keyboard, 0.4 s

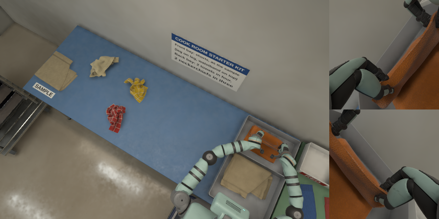R 739 1612 298, 5 99 9, 44 -10 89, 0, tips 14 27 104, 18 39 105, 4 34 103. L 600 1610 384, 6 99 9, -66 11 -74, 0, tips 12 -25 104, 18 -38 104, 4 -36 104. Base. Camera 1707, -2 94 34, 100 2 0

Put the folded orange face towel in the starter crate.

R> a8 f15 s12 i2 l1 L> a10 f15 s10 i2 l1
